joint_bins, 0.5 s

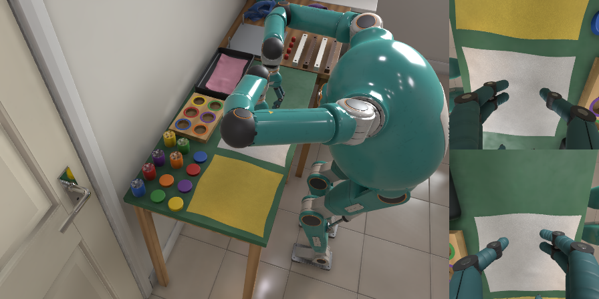R joints 102 42 -64 123 87 -98 -79, 364 -25 72, -1 0 -100, -100 -1 1, 50, tips 0 -34 146, 12 33 147, -12 33 147. L joints 119 68 -89 133 -85 76 90, 372 131 71, 0 -1 -100, 100 0 0, 50, tips 0 34 145, 12 -33 147, -12 -33 147. Torso joints 385. Base. Camera 181 1010 1009, 21 -62 -76, -94 -33 1

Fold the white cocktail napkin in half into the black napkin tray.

118 119 117 127 113 135 133 102 128 128 128 128 128 128 128 128 128 113 129 120 134 109 121 133 102 128 128 128 128 128 128 128 128 128 128 128 128 128
